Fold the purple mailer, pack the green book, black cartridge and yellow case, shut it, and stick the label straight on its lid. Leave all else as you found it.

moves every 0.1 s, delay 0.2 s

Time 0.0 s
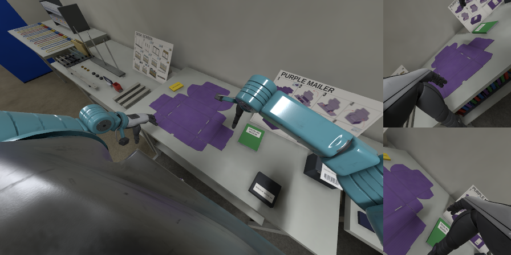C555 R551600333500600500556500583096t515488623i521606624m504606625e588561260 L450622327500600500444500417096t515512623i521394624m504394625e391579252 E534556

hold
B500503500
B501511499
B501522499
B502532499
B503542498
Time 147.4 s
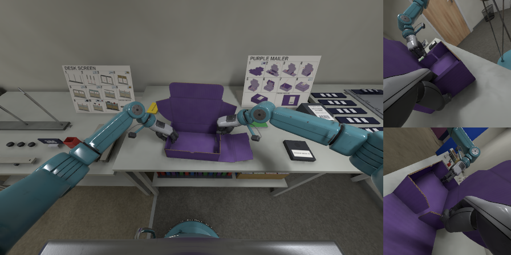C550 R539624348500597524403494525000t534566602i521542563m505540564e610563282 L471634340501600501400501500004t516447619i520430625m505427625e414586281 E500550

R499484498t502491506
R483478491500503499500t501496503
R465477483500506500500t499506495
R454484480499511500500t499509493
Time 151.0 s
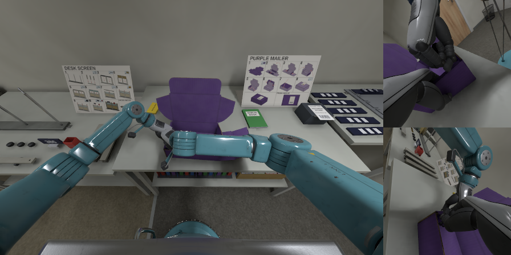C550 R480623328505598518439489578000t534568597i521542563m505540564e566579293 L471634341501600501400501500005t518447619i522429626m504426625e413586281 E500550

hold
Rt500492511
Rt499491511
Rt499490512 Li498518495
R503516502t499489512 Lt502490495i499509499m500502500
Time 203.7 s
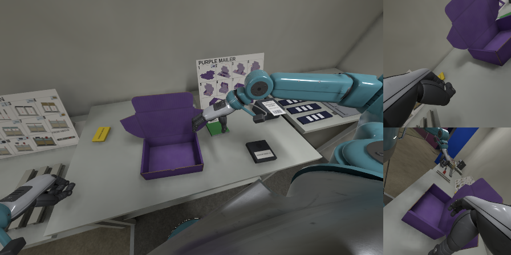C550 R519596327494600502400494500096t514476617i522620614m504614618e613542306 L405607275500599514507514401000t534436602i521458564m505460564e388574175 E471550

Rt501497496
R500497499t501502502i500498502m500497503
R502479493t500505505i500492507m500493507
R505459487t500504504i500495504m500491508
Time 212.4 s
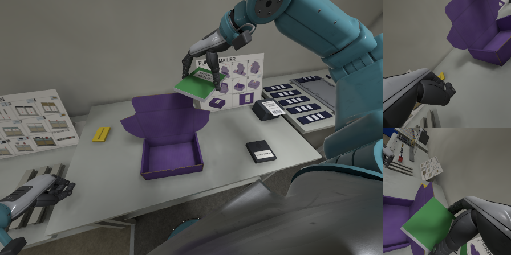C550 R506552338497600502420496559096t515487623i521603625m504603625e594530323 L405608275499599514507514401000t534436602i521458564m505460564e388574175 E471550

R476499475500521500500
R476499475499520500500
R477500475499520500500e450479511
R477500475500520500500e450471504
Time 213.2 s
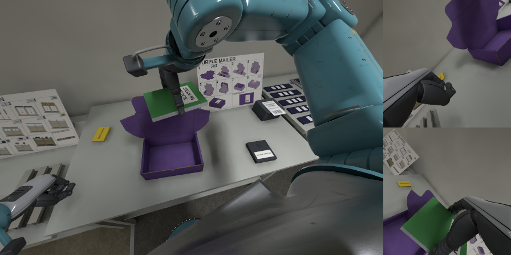C550 R487552318499600504465496594096t515487623i521603625m504603625e556511329 L405607275499599514507514401000t534436602i521458564m505460564e388574175 E471550

R490545489500509501500e473487491
R496555496e479505499
R499557499499501500500e482520506
R501558500e484529509
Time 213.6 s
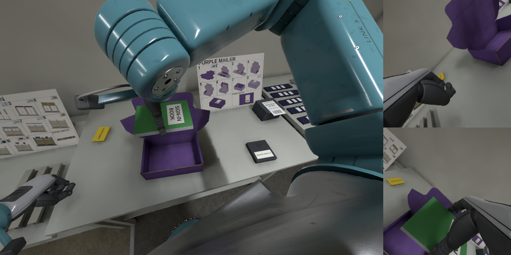C550 R481566312499600504484496599096t515487623i521603625m504603625e543505326 L405607275500599514507514401000t534436602i521458564m505460564e388574175 E471550

R501558500
R500558500
R499557501
R498554509
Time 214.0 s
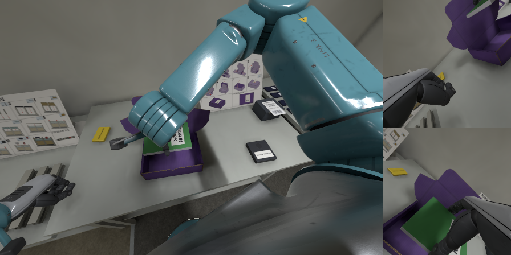C550 R481590312500600503484497599096t515487623i521603625m504603625e536519329 L405607275500599514507514401000t534436602i521458564m505460564e388574175 E471550

R498547516
R499528514
R500510506
hold
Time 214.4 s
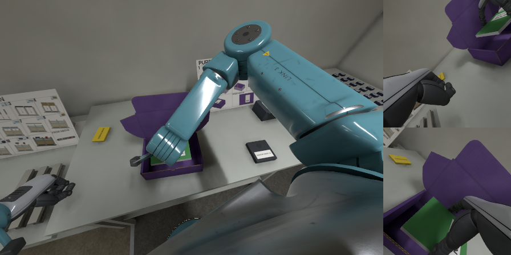C550 R480611316500600503484497599096t515487623i521603625m504603625e534532331 L405607275500599514507514401000t534436602i521458564m505460564e388574175 E471550

hold
hold
hold
hold
R499499499
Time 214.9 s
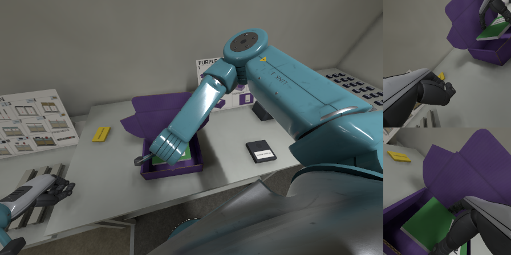C550 R480612316499600503484496599096t515487623i521603625m504603625e534532331 L405607275500599514507514401000t534436602i521458564m505460564e388574175 E471550

hold
hold
hold
R500511505
R500523508
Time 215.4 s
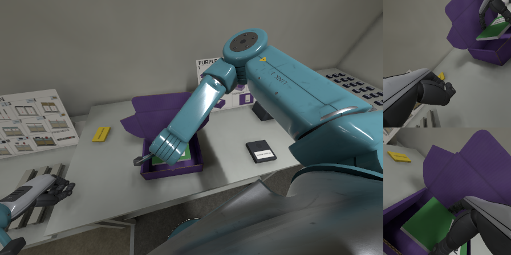C550 R480612316499600503484496599096t515487623i521603625m504603625e534532331 L405607275500599514507514401000t534436602i521458564m505460564e388574175 E471550

R501531507
R501533502e494521498
R500534500t500532505i500479504m500487501
R500531500e497527497
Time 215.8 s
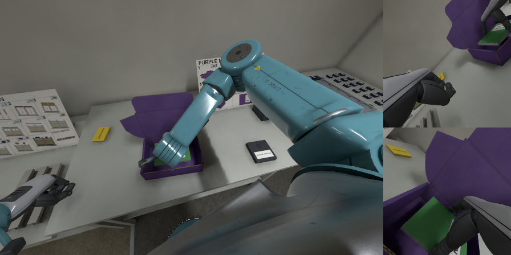C550 R480624318500600503484497599096t515487623i521603625m504603625e533540331 L405607275500599514507514401000t534436602i521458564m505460564e388574175 E471550

R500522500e502525498
R501513500e504517499
R500507500e502510499
R500506500e500506499
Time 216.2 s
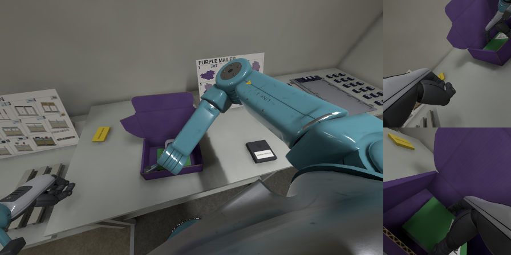C550 R480634318500600503484497599096t515487623i521603625m504602626e533549330 L405607275500599514507514401000t534436602i521458564m505460564e388574174 E471550

hold
hold
hold
Rt500516504i499490503m500493501
Rt500499500i500499500m500499500
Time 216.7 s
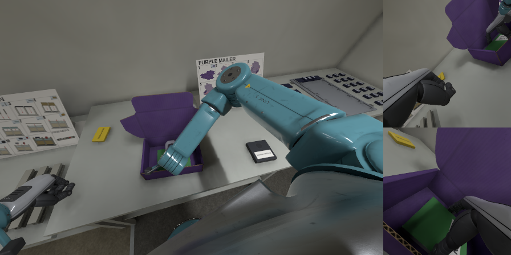C550 R480635319500600503484497599096t515486622i521603625m504602626e533550330 L405607275500599514507514401000t534436602i521458564m505460564e388574175 E471550

R500499500i500501500m500501500
Rt500499499i500501499m500502500
R500498500t500498499i500502499m500503500
R500498500t500497498i500503499m500503499
R500495500i500503499
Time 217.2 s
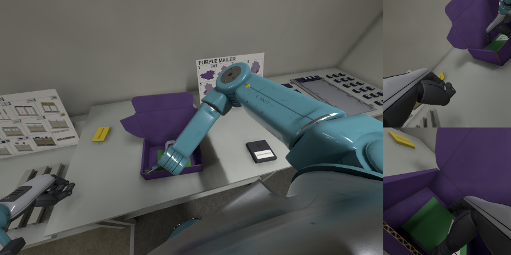C550 R480635318500600503484497599096t515484621i521605624m504605626e533550330 L405607275500599514507514401000t534436602i521458564m505460564e388574175 E471550

R500490500t500501500i500503498m500504498
R500478500i500502499
R500467500
R500461500e505474503
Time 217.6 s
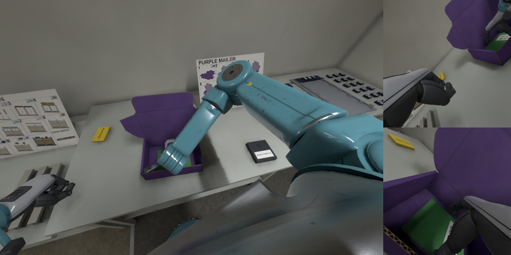C550 R480630318499600503484496599096t515483621i521608623m504609624e534547331 L405607275500599514507514401000t534436602i521458564m505460564e388574175 E471550

R500461498e504473502
R501465491e500478500
R503471484e497484499
R502483487
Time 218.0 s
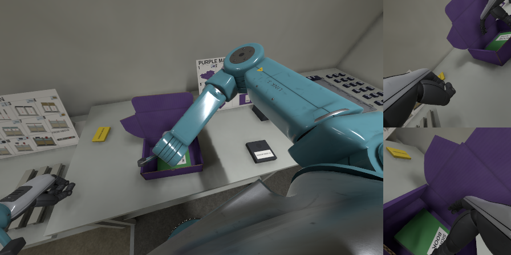C550 R480614317499600504484496599096t515484621i521609622m504610624e536537332 L405607275500599514507514401000t534436602i521458564m505460564e388574175 E471550

R501493494
hold
hold
hold
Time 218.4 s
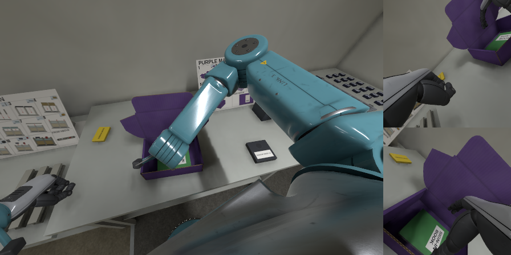C550 R481610314499600504484496599096t515484621i521609622m504610624e535535331 L405607275500599514507514401000t534436602i521458564m505460564e388574175 E471550

hold
hold
R500501500
hold
R499501500
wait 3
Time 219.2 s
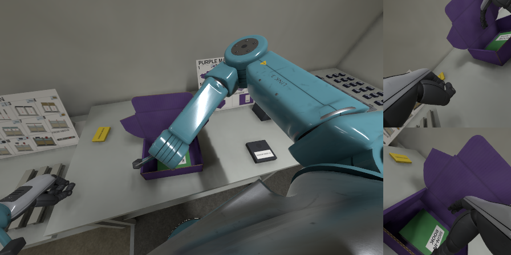C550 R480610314499600504484496599096t515484621i521609622m504610624e535535331 L405607275500599514507514401000t534436602i521458564m505460564e388574175 E471550

E493500
E477500
E461500
E459500
hold
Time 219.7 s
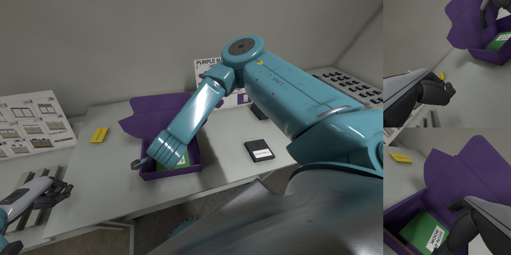C550 R476610312499600503479496598096t515484621i521609622m504610624e530535333 L403607270499599514512514402000t534436602i521458564m505460564e391574169 E468550

hold
hold
hold
hold
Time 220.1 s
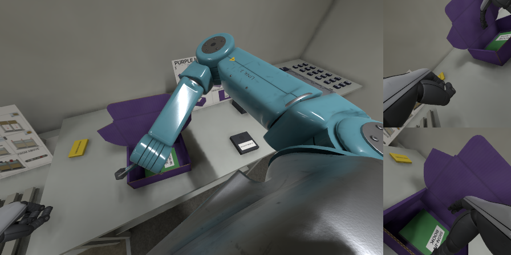C550 R467610309499600503467496594096t515484621i521609622m504610624e517535336 L399607258497599514524514404000t534436602i521458564m505460564e399574156 E461550

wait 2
R505479492t500496497i500504497m500505497
R509458484t500492495i500510493m500510493e500475498
R511447480t499491495e499460495
R511447480m500506496e498450489
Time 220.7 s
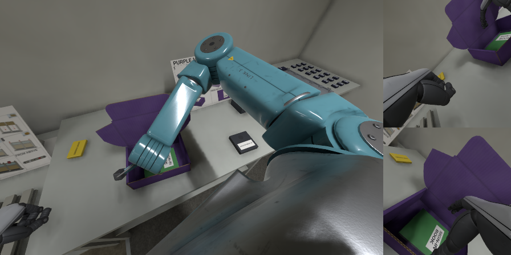C550 R468605306499600503467497594096t515482620i521611621m504612622e517530335 L399607257497599514524514404000t534436602i521458564m505460564e399574156 E461550

R507447480t501497498e499442483
R503446481500499500500e503448482
R500448488500494500500
R499453499500489499500
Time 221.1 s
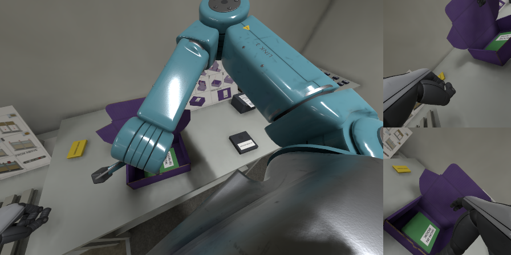C550 R471583299498600504467496594096t515475616i521619616m504619617e517510330 L399608258497599514524514404000t534436602i521458564m505460564e399574156 E461550

R500462515500484499500
R502471527500482500500
R509476538500481500500
R517478544500482500500
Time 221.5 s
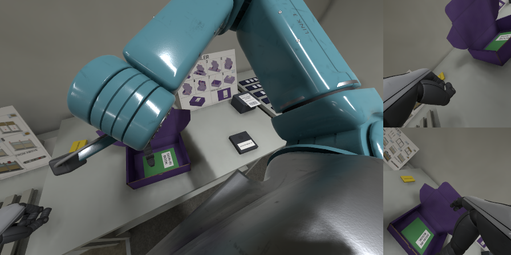C550 R471565300498600503451496587096t516474615i521619616m504619617e533504333 L399608258497599514524514404000t534436602i521458564m505460564e399574156 E461550

R527481545500484500500
R534484542500486500500
R540489538500488500500
R545492535501489500500
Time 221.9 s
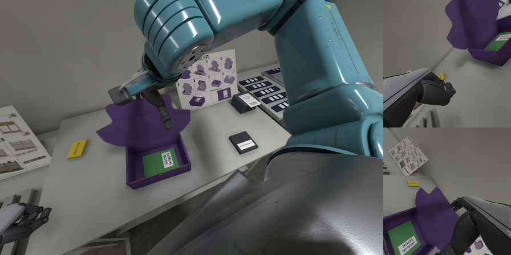C550 R479556318497600502431496573096t516474615i521619616m504619617e564513337 L399607257497599514524514404000t534436602i521458564m505460564e399574156 E461550

R549497529501490500500
R552500524500490499500
R554504518500490499500
R555506513500489500500
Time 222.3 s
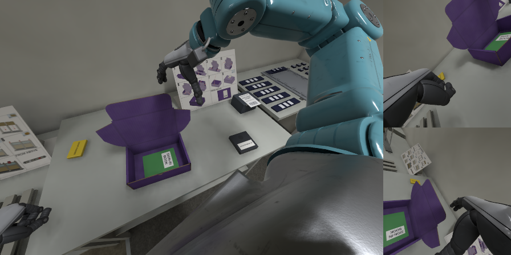C550 R498553331496600502421496561096t516474615i521619616m504619617e592526328 L399607257497599514524514404000t534436602i521458564m505460564e399574156 E461550

R556510506500489500500
R556513500500488499500e538534451
R554516493500486499500e532536450
R552518487500485499500e525535449
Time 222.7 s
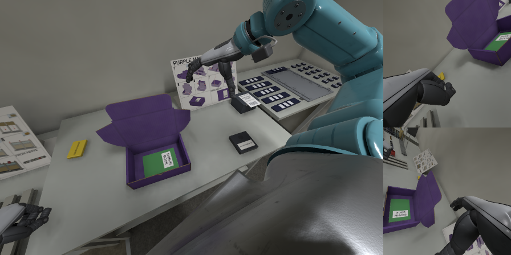C550 R521556335496600501413496548096t516474615i521619616m504619617e611540310 L399607257497599514524514404000t534436602i521458564m505460564e399574156 E461550

R548519480500483499500e518531450
R543519475500481499500e512528454
R536518473500480499500e507526460
R532516474500480499500e502522468
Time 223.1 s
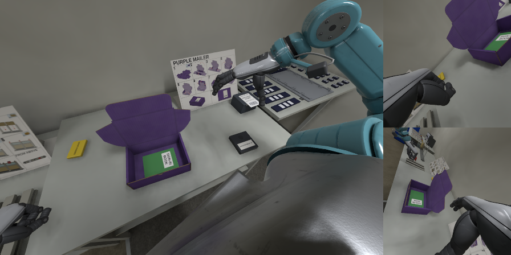C550 R542564329495600501404495527096t516474615i521619616m504619617e620554289 L399608258497599514524514404000t534436602i521458564m505460564e399574156 E461550

R531511481500480499500e500515477
R533508491500480499500e499508488
R537504503499480499500
R541504511499480499500e504488500
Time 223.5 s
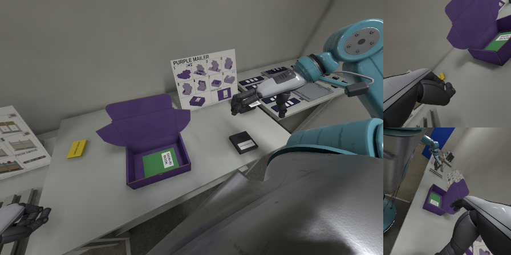C550 R555570319495600500400495499096t516474615i521619616m504619617e620562278 L399607258497599514524514404000t534436602i521458564m505460564e399574156 E461550

R540511516500481498500e507474500
R534522519500483498500e508469500
R517537520500489499500e505477502
R502548519
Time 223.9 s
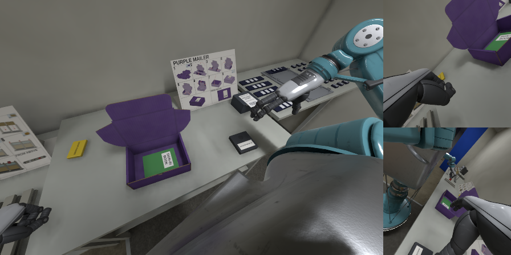C550 R571573324495600499404495472096t516474615i521619616m504619617e622554277 L399607258497599514524514404000t534436602i521458564m505460564e399574156 E461550

R494554518501499499500
R492554517
R491554516e496505515
R491554516e495505518
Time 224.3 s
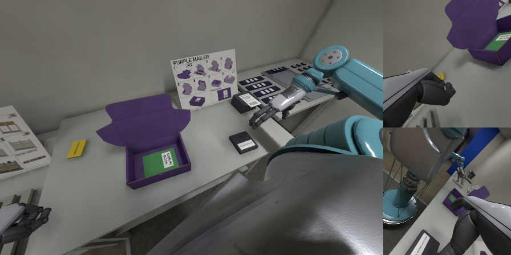C550 R572593331496600498406495466096t516474615i521619616m504619617e622552280 L399607257497599514524514404000t534436602i521458564m505460564e399574156 E461550

R491553517e493505523
R492550516e492505524
R495532510501500499500
hold
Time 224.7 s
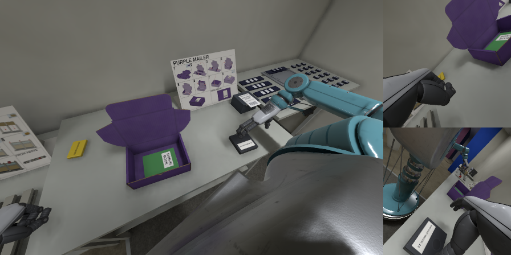C550 R568616338496600498406496466096t516474615i521619616m504619617e619554290 L399607258497599514524514404000t534436602i521458564m505460564e399574156 E461550

hold
R500499499
hold
R500507500
